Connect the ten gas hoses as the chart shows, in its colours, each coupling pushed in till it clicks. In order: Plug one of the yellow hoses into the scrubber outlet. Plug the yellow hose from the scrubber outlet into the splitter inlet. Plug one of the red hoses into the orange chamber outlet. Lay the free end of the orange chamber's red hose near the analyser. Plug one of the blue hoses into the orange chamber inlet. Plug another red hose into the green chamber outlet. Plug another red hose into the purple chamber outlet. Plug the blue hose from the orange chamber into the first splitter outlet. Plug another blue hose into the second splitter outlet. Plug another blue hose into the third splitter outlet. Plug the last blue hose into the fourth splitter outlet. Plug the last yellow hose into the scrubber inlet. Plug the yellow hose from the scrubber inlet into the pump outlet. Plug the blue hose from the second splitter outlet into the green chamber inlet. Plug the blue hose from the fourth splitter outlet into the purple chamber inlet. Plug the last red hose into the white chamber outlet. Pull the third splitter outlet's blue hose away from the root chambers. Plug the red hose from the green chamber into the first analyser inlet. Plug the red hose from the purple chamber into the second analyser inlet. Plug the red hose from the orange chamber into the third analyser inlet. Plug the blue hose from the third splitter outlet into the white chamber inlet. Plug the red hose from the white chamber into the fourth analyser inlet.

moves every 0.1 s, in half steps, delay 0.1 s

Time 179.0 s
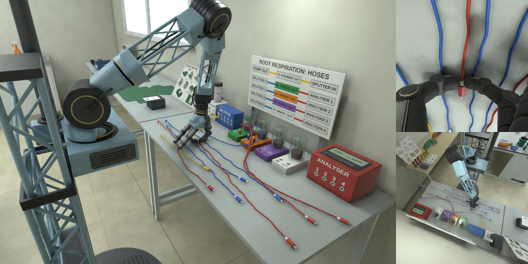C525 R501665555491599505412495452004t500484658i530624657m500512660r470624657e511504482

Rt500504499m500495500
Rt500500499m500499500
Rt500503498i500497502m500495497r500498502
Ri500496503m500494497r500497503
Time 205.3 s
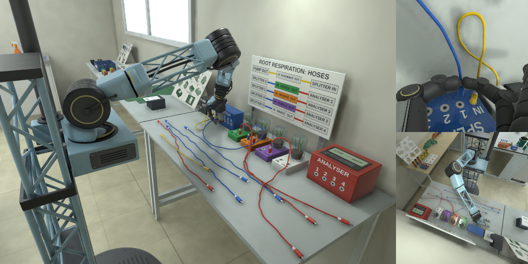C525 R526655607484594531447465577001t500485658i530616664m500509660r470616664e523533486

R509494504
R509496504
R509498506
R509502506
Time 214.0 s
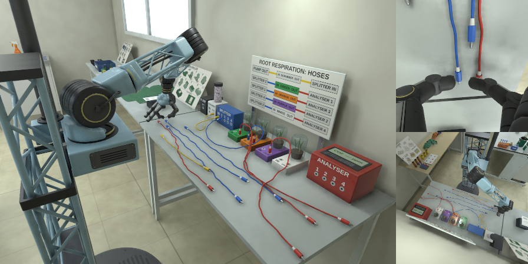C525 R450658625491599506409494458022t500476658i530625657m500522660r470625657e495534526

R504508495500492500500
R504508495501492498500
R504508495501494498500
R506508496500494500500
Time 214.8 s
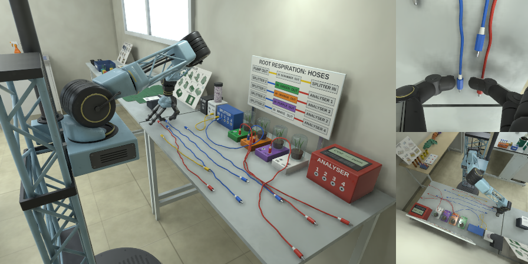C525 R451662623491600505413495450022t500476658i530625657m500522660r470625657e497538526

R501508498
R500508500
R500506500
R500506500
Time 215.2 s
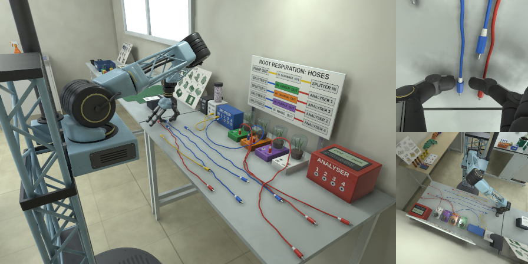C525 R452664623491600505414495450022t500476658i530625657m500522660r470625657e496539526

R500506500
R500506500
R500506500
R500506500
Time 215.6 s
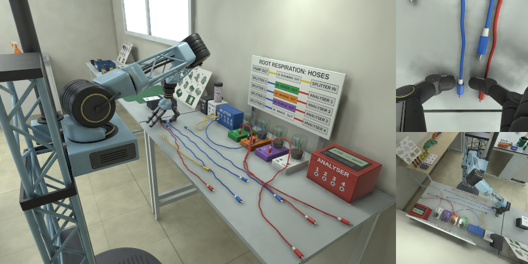C525 R452665623491600505414495450022t500476658i530625657m500522660r470625657e496540527

R500506500
R501506498
R501498498
hold
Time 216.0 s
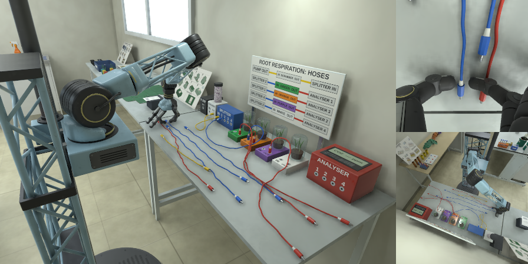C525 R452666623491599505414495450022t500477657i530625657m500522660r470625657e496540527

R498500499
hold
R500500500
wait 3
Rt500503500m500497500
Rt500505500m500495500
Rm500495500
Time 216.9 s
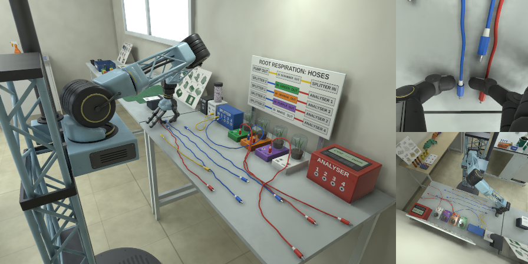C525 R452666623491600505414495450020t500478658i530625657m500520660r470625657e496540527

Rt500504500m500495500
Rt500503500m500495500
Rt500503500m500495500
Rt500503500m500495500
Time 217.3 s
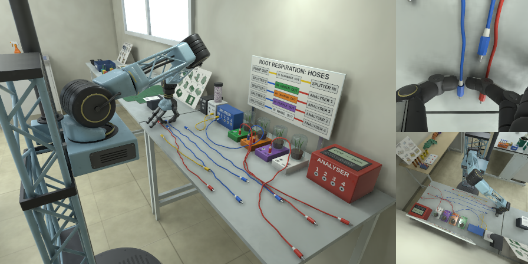C525 R452666623491600505414495450009t500482658i530625657m500514660r470625657e496540527

Rt500504500m500495500
Rt500504500m500495500
Rt500500499m500499500
Rt500503498i500497502m500494497r500497502
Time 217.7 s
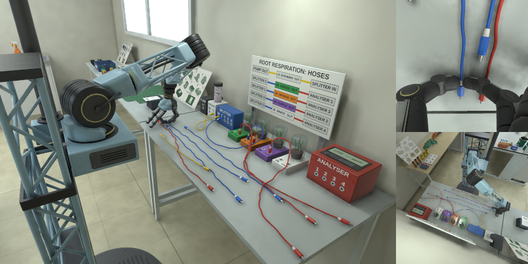C525 R452665623491600505414495450002t500485658i530625657m500510661r470625657e496540527

Ri500495504r500495505
R501498498i500494505r500494505
R501494498r500494505
R500488500i500496503r500498501
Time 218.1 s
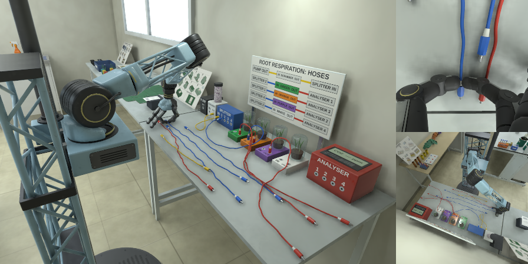C525 R452665623491600505414495450002t500485658i530619661m500509660r470619662e496539526

R498484499i500497502
R498476499i500498502r500506495
R500464500
R500466500
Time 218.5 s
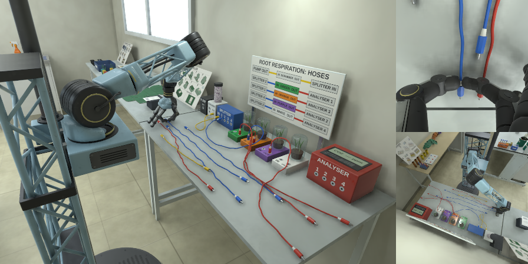C525 R452661623491600505414495450002t500485658i530617664m500509660r470614666e496536525

R500482500
hold
hold
hold
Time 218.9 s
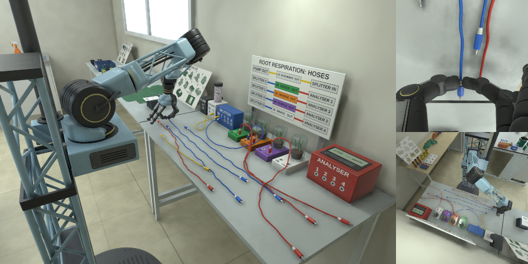C525 R451658623491599505414495450002t500485658i530616664m500509660r470615665e496535525

R522488489500512500500
R547474480502526501500
R576456468504542501500e536456443
R592450460503554503500
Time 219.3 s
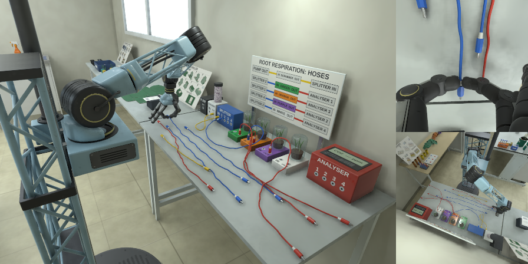C525 R458654620492599507408495461002t500485658i530616664m500509660r470615665e500529519

R604452456504560506500
R609460455503564508500
R609478455503566510500
R608498457502564512500e537484435
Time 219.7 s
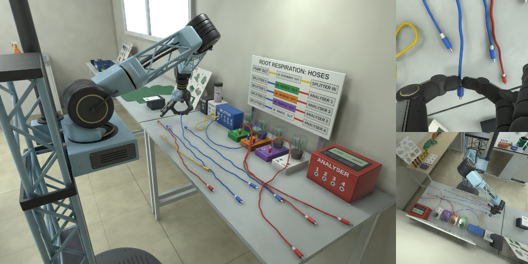C525 R480645611492599513400492505002t500485658i530616664m500509660r470615665e507518503

R602516457500564515500e539502440
R599526458501564518500e538510444
R596532459502562516500e536516450
R596532461500562515500
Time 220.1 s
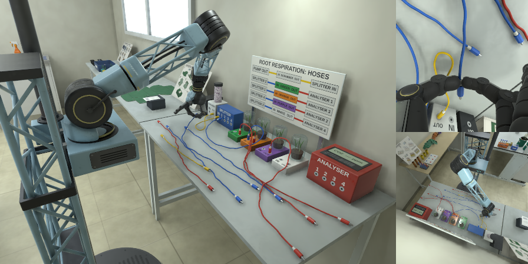C525 R501649603489598519416481550002t500485658i530616664m500509660r470615665e515520491

R594530465500560515500
R587526473501552513500
R568522491501530507500
R550518509501510503500
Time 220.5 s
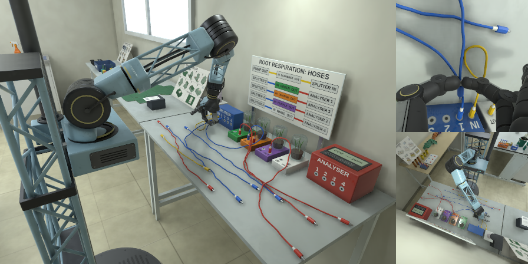C525 R520655596487596524445473579002t500485658i530616664m500509660r470615665e520524485

R525510512
hold
R498498499501500498500
hold
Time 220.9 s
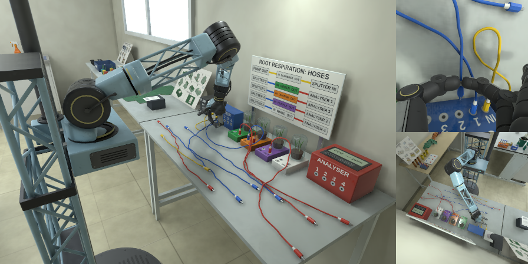C525 R525657598487596524446473580001t500485658i530616664m500509660r470615665e521527485

hold
hold
R504496502
R509496504
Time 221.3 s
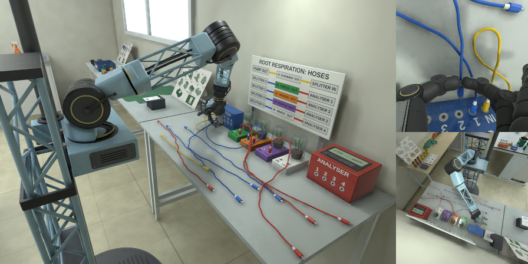C525 R525657598488596525446473580001t500485658i530616664m500509660r470615665e521526485

R511496505
R509496504
R509494504
R509494504
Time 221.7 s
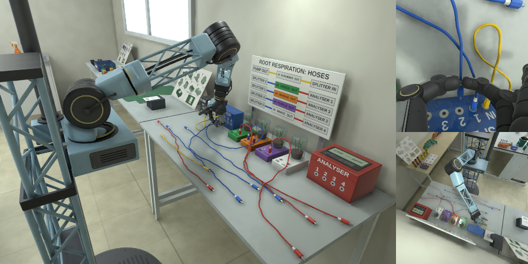C525 R527656599488596525446473580001t500485658i530616664m500509660r470615665e521527485

R509494504
R509496504
R509496504
R511494505
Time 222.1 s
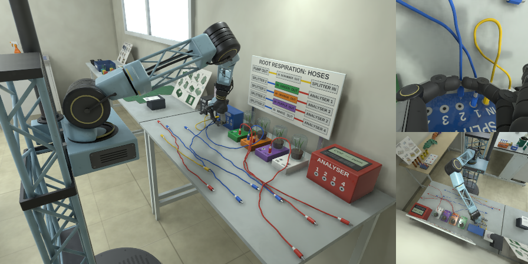C525 R529655600488596525446473580001t500485658i530616664m500509660r470615665e522528486

R511494505
R509496504
R509498504e503508497
R509498506e504512500
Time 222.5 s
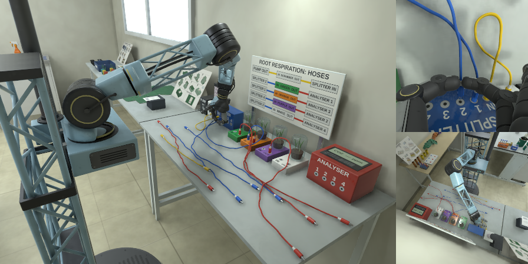C525 R531654601488596525446473580001t500485658i530616664m500509660r470615665e522529486

R509500506
R506504507
R504506506
R505506504
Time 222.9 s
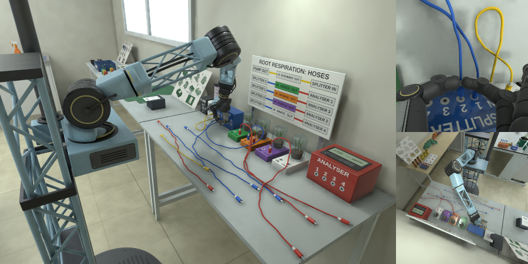C525 R533654602488596525446473580001t500485658i530616664m500509660r470615665e522531486

R507504505
R505504504
R503504503
R503504503
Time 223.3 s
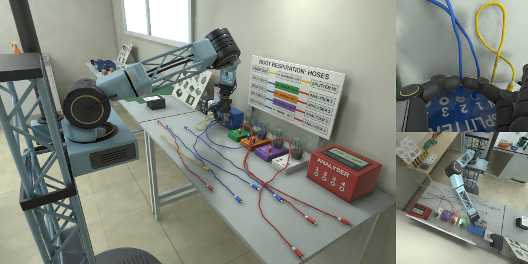C525 R534656603488596525446473580001t500485658i530616664m500509660r470615665e522533487

R503504503
R503504503
R505504504t500504498m500495497r500504497
R500498500m500494497
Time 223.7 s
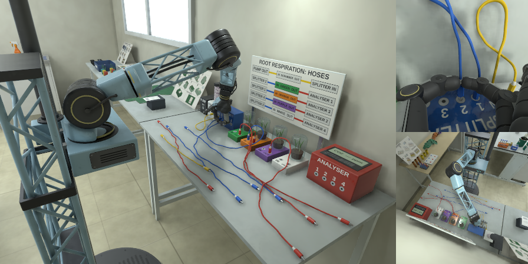C525 R534656604488596524446473580000t500485658i530616664m500509660r470615665e522534488

Ri500499500m500493496r500502498
Rt500505498i500499501m500492496
Rt500505497i500497502m500492495r500499501
Rt500506497i500496503m500491495r500495503
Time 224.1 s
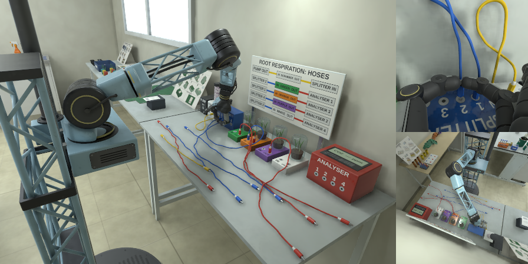C525 R534656604488596525446473580000t500485658i530616665m500509660r470617663e522533488

Ri500498501m500490494
R500498500t500507496i500498501m500489493r500496502
R500494504i500497502r500494504
R503492510t500508496i500495503m500488493r500494504
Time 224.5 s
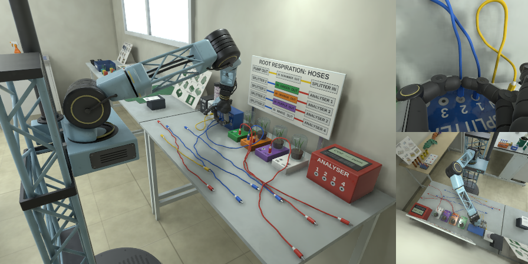C525 R534656604488596525446473580000t500485658i530611667m500509660r470612667e522533488

R506494511t500508495i500495503m500487492r500493504
R509496510t500509495i500495503r500495503
Rt500509494i500495503m500486491r500496502
hold
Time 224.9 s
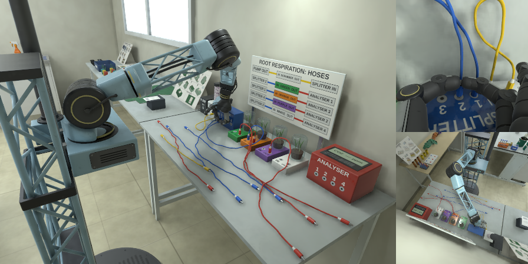C525 R535655605487596524446473580000t500485658i530606671m500508660r470604671e522534489

Rt500510494i500496502m500485490r500497502
Rt500512493i500496502m500483489r500497502
Ri500496502r500496502
Ri500496502m500482489r500496502
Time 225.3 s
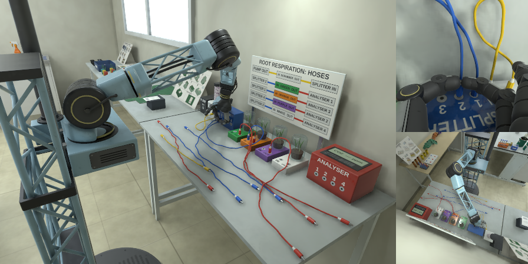C525 R535655605487596524447473580000t500485658i530600674m500508660r470600674e522534489

R507498505i500496502m500481488r500496502
R511496509
R517496511t500514492i500497501m500481487r500497501
R521496513
R521498513
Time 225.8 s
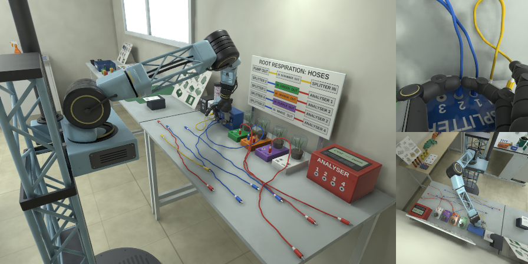C525 R536655606487596524446473580000t500485659i530596676m500508661r470596676e522535489

R517496511
hold
hold
R509498506
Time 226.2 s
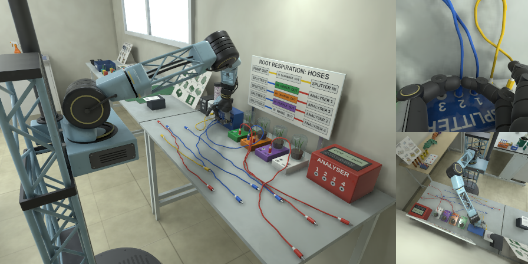C525 R536655606487596525446473580000t500485659i530595676m500508661r470595676e522535489

R502498501
R500498500t500509494i500507497m500488491r500508497
Rt500500498i500517491m500501497r500510495
Rt500493500i500522487m500510499r500525484
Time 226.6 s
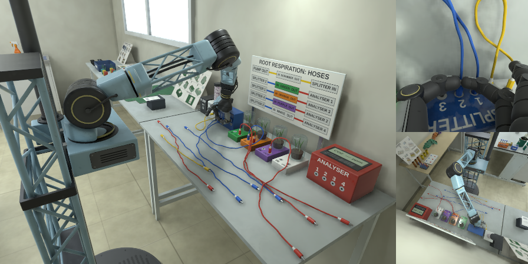C525 R536655606488596525446473580000t500485658i530602673m500509660r470601674e522534489

Rt500492500m500512500r500523484
Rt500492500i500514489r500519486
Rt500494500m500505501r500510491
Rt500498500i500506495m500501500
